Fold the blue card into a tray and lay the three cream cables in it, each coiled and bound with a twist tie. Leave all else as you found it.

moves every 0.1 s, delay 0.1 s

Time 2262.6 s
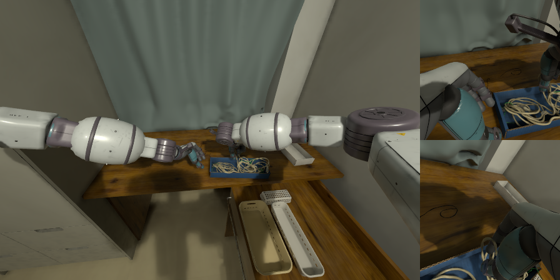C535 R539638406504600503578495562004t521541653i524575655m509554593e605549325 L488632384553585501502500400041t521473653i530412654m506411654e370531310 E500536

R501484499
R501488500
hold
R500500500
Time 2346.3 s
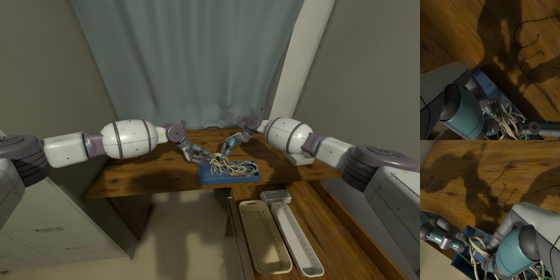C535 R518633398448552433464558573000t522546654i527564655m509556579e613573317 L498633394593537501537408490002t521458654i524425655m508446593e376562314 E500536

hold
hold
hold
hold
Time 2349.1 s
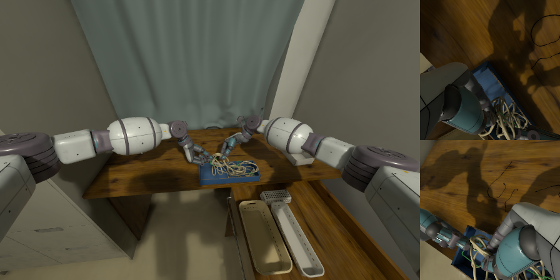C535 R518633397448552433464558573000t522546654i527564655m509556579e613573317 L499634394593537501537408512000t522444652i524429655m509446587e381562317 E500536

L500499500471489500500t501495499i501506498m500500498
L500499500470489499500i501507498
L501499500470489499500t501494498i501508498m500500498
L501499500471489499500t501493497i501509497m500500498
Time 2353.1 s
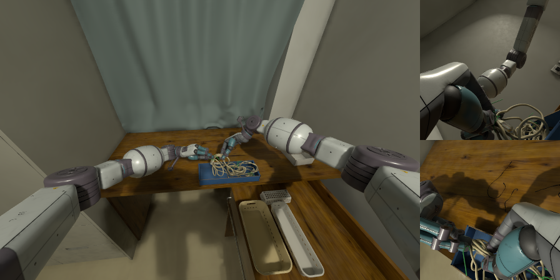C535 R518633397448552433464558573000t522546654i527564655m509556579e613573317 L499634395592538500463589525000t521443652i524429654m509444579e395593316 E500536

L499500500474489499500e476501485
L499501500474489499500
L500500501473489499500
L500501500475489499500
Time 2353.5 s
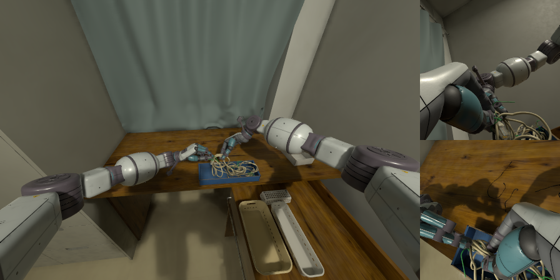C535 R518633397448552433464558573000t522546654i527564655m509556579e613573317 L499634395593538500463591484000t521443652i524429654m509444579e386593309 E500536

L499500499484493500500
L499500499494497500500
hold
hold
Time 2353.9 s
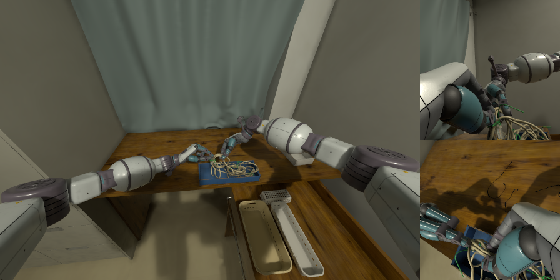C535 R518633398448552433464558573000t522546654i527564655m509556579e613573317 L499634395593538500466585459000t521443652i524429654m509444579e380593305 E500536

hold
hold
L500499500
hold
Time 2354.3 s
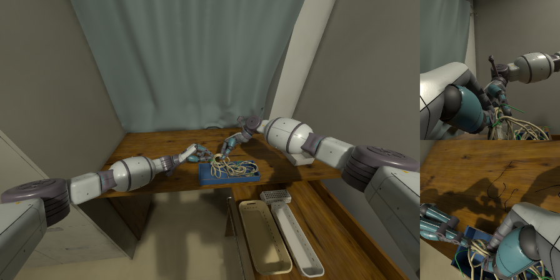C535 R518633397448552433464558573000t522546654i527564655m509556579e613573317 L499634395593538501466585459000t521443652i524429654m509444579e380593305 E500536

L501499501
hold
hold
hold
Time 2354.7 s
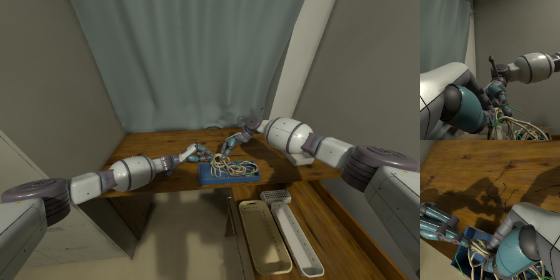C535 R518633397448552433464558573000t522546654i527564655m509556579e613573317 L499634395593538501466585459000t521443652i524429654m509444579e380593305 E500536

L494498499
L488495499
L484494500
L484494500
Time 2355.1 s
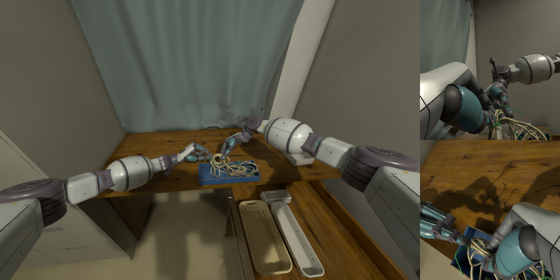C535 R518633397448552433464558573000t522546654i527564655m509556579e613573317 L496632395593538501466585459000t521443652i524429654m509444579e378593304 E500536

L485494500501500500500
L486493500502501500500
L486494500505502500500t502494497i502508497m500499497
L488495500508503500500t501498499i501504499m500500498
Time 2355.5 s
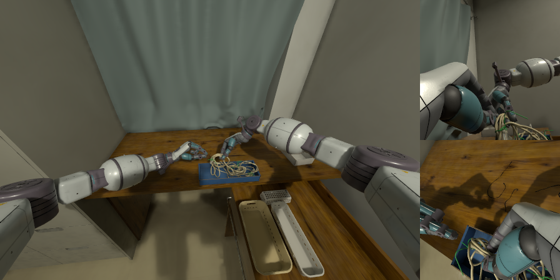C535 R518633397448552433464558573000t522546654i527564655m509556579e613573317 L490630395593538501466586461000t521443652i524429654m509444579e375590303 E500536

L490496500512505500500t501503500i501501500m500501501e504495506
L492496500515507500500t500511501i499496501m500502508
L494497500520509500500t500516501i499494501m500502510
L496499500523510501500i499493501m500500512
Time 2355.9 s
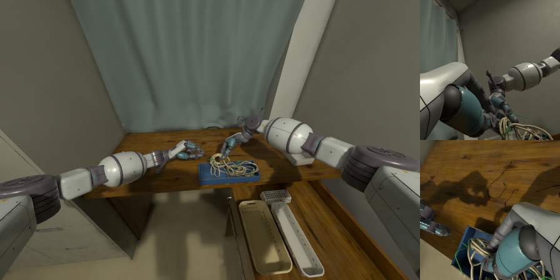C535 R518633397448552433464558573000t522546654i527564655m509556579e613573317 L486628395593537501464591481000t521450652i525428655m509446582e376589305 E500536

L497498500527511501500m500500508
L498498500530512501500t500502500m500499506
L499499499532513501500i499500500
L500499500532514501500
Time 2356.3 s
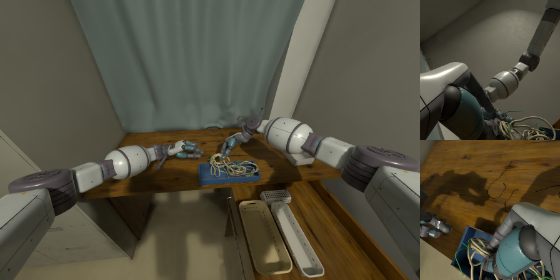C535 R518633397448552433464558573000t522546654i527564655m509556579e613573317 L484627395593538502463590524007t521461653i524422655m509446592e383589310 E500536

L500499500532514501500i500501500e526488520
L501499500533514501500
L500499499533514501500
L500500499532514501500i500501500
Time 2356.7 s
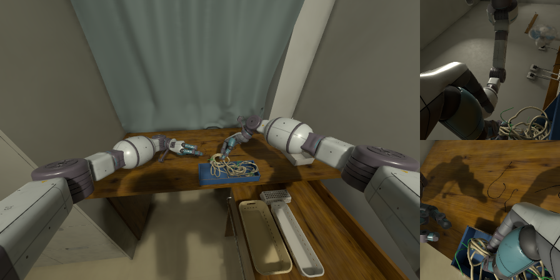C535 R518633398448552433464558573000t522546654i527564655m509556579e613573317 L484627395593537502472567568006t521461653i524423655m509445593e393585318 E500536

L500500499532513501500
L501499500533513502500t501499500
L501500499533513502500
L501499499532514502500e496478505
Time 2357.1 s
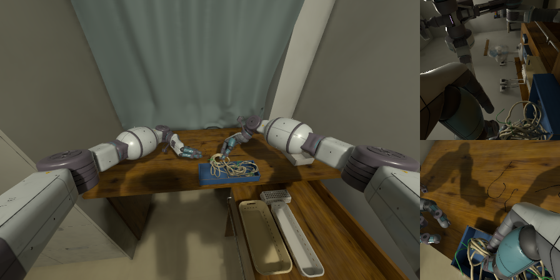C535 R518633398448552433464558573000t522546654i527564655m509556579e613573317 L484627394593537502485533593006t521460653i524423655m509445593e397580322 E500536

L500500499532513502500
L500499500532513501500
L499499499532513501500
L500500499532513501500
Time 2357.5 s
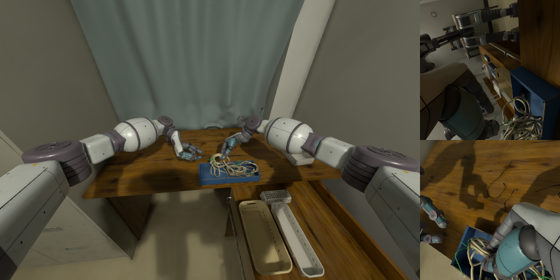C535 R518633397448552433464558573000t522546654i527564655m509556579e613573317 L484627394593537501504487599005t522460653i524423655m509445593e393572322 E500536

L500500500533512501500e480482493
L499500500532512501500
L499500499532512502500
L499501499532513502500
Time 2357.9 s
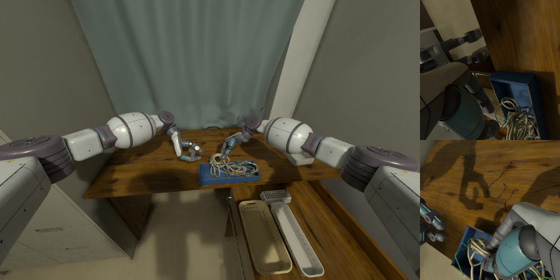C535 R518633398448552433464558573000t522546654i527564655m509556579e613573317 L484627394593537501521444580005t522460653i524424655m509445593e386566319 E500536

L499500499532513501500
L500500500532512500500
L500501500532512500500
L499501500532512501500
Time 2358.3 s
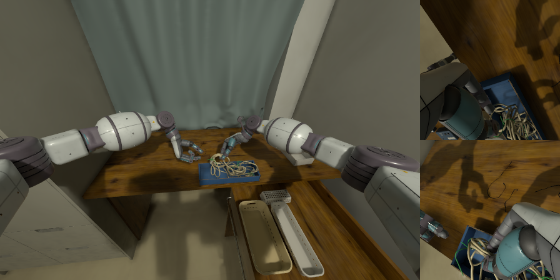C535 R518633398448552433464558573000t522546654i527564655m509556579e613573317 L484628394593537500535413535005t522460653i524424655m509445593e376563314 E500536

L499500500532512501500e478497483
L499501500532512500500
L500501500532512500500
L499501500533512500500
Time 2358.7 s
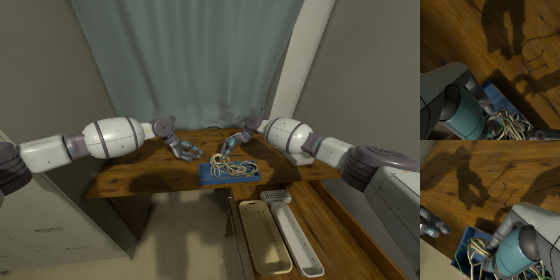C535 R518633397448552433464558573000t522546654i527564655m509556579e613573317 L484628394593538500537408485005t522460653i524424655m509445593e368563307 E500536

L499501500533512500500e483506481
L500502500532512500500
L501502501532512499500
L500503501532511499500
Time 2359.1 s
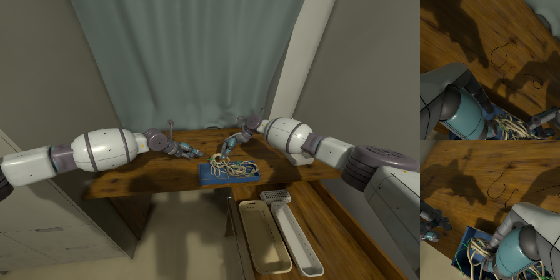C535 R518633398448552433464558573000t522546654i527564655m509556579e613573317 L484628394592538500530428438005t522460653i524424655m509445593e361566300 E500536

L500502501532511499500
L500501501532512499500
L501502501532512499500e496515491
L501503502532512499500
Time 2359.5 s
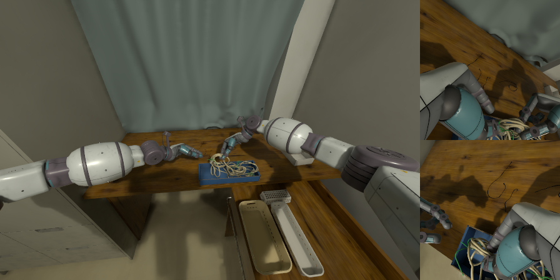C535 R518633398448552433464558573000t522546654i527564655m509556579e613573317 L485628394592538500515464408005t522460653i524424655m509445593e357572294 E500536

L501503502532512500500
L500502503530511500500
L500502501519507499500
L500502501
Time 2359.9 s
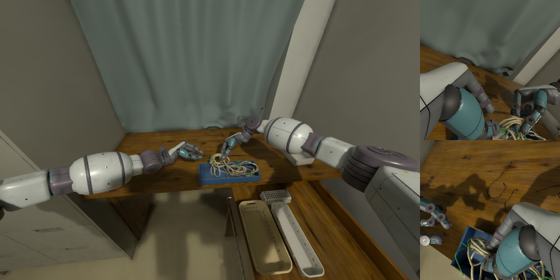C535 R518633397448552433464558573000t522546654i527564655m509556579e613573317 L485628394592539501498508400005t522460653i524424655m509445593e357577292 E500536

hold
hold
hold
hold
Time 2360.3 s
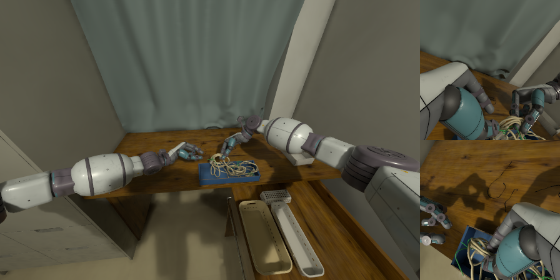C535 R518633397448552433464558573000t522546654i527564655m509556579e613573317 L485629394593538501497510401005t522460653i524424655m509445593e358578292 E500536

L499501501
hold
L500500501
hold
hold
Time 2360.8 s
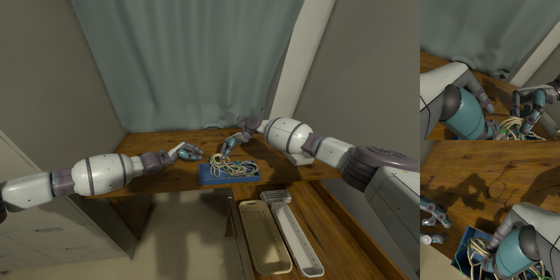C535 R518633397448552433464558573000t522546654i527564655m509556579e613573317 L485629395593537501498510400005t522460653i524424655m509445593e358578292 E500536

hold
L501500498495496500500t500504500i500497499
L502499496490492500500t500507500i499494499
L502500495488489501500t500510500i499490499e501545475
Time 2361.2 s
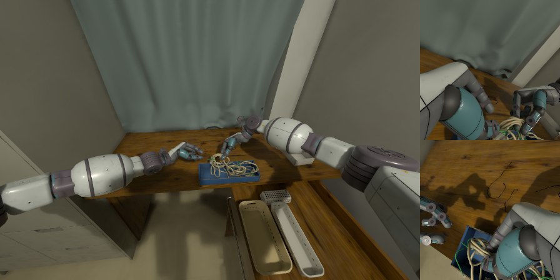C535 R518633397448552433464558573000t522546654i527564655m509556579e613573317 L485629395593537502500507400005t522460653i524423655m509445593e358580291 E500536

L501498495487487501500t500511500i499489500
L501498496486486501500t500512500i499489500
L502498496486487500500i499492500
L503498496487487500500
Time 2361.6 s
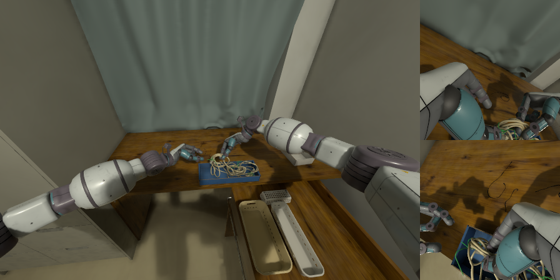C535 R518633397448552433464558573000t522546654i527564655m509556579e613573317 L486628393591540512519486403026t521474653i522410655m509445593e359597282 E500536

L504499496486487501500
L503499496486487501500
L504498496486487501500
L504499495486487501500
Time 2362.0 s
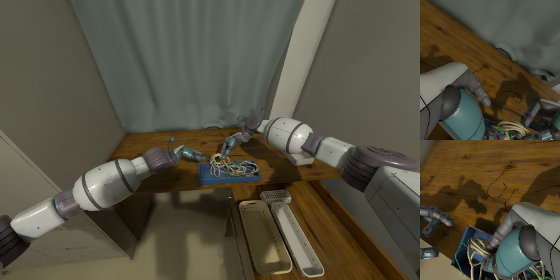C535 R518633397448552433464558573000t522546654i527564655m509556579e613573317 L487628391587544520537467413031t521477653i522407654m509445593e362603281 E500536

L503498496486487501500
L504498495486488502500
L504498496486488502500
L505497496486487501500
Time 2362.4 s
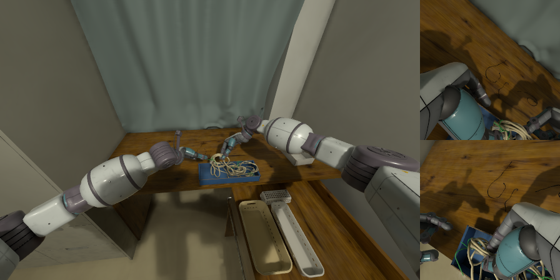C535 R518633397448552433464558573000t522546654i527564655m509556579e613573317 L487627390583549526551453427031t521478653i522407654m509445593e367605285 E500536

L504498496486487501500
L505498496486488501500
L504498497486488502500
L505497497485488502500
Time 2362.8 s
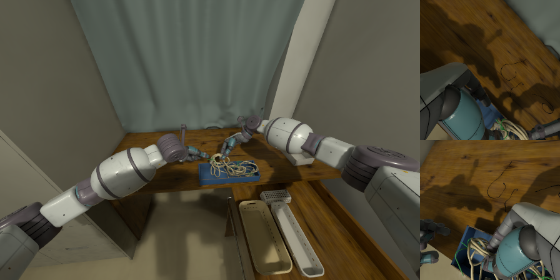C535 R518633397448552433464558573000t522546654i527564655m509556579e613573317 L489627388576556532564440452031t521478653i522406654m509445593e374605292 E500536

L505498497485488501500
L506501499490491501500
L507505502
L508506503
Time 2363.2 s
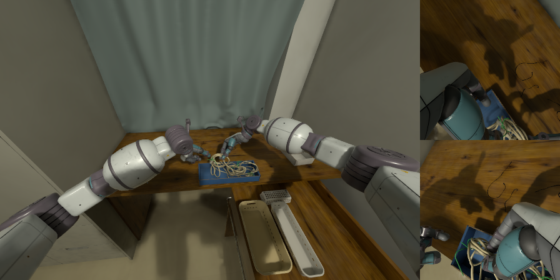C535 R518633397448552433464558573000t522546654i527564655m509556579e613573317 L490627388571563533571435472031t521478653i522406654m509445593e381605299 E500536

L508506504
L508506504
L508507504
L508507504
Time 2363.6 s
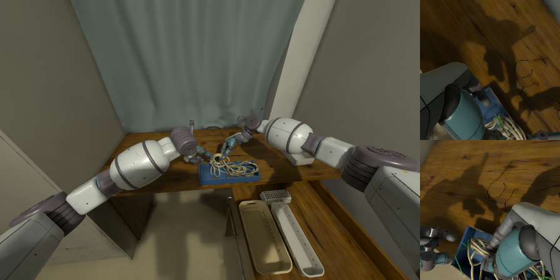C535 R518633397448552433464558573000t522546654i527564655m509556579e613573317 L493629389571563533571435472031t521478653i522406654m509445593e384606301 E500536

L507507503
L507506503
L507506503
L506505503
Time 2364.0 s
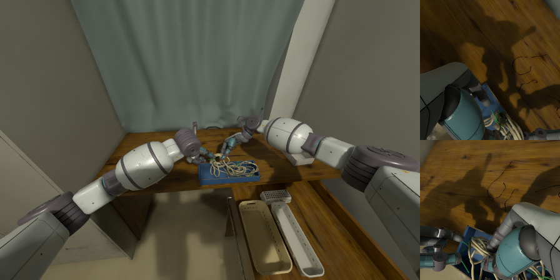C535 R518633397448552433464558573000t522546654i527564655m509556579e613573317 L497632391571563533571435472031t521478653i522406654m509445593e387607302 E500536

hold
hold
hold
hold
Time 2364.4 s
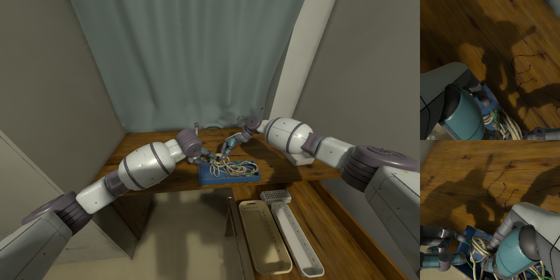C535 R518633397448552433464558573000t522546654i527564655m509556579e613573317 L498633391571563533571435472031t521478653i522406654m509445593e389608302 E500536

hold
L500500499
hold
hold
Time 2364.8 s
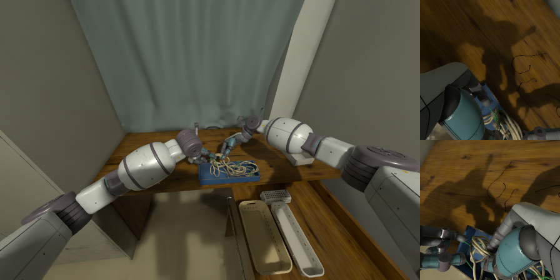C535 R518633397448552433464558573000t522546654i527564655m509556579e613573317 L498633391571563533571435472031t521478653i522406654m509445593e389608302 E500536

Lt500501500i500499500
Lt500505500i500495500
Lt500508500i500492500
Lt500508500i499492500
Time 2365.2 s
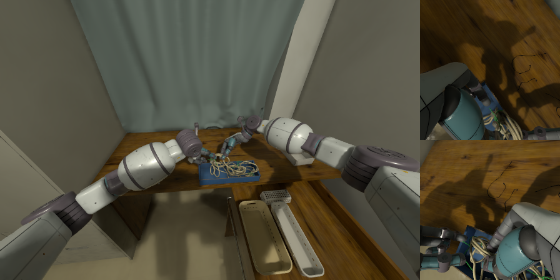C535 R518633397448552433464558573000t522546654i527564655m509556579e613573317 L498633391571563533571435472035t521480653i522404654m509445593e389608302 E500536

hold
hold
Li500499500
hold
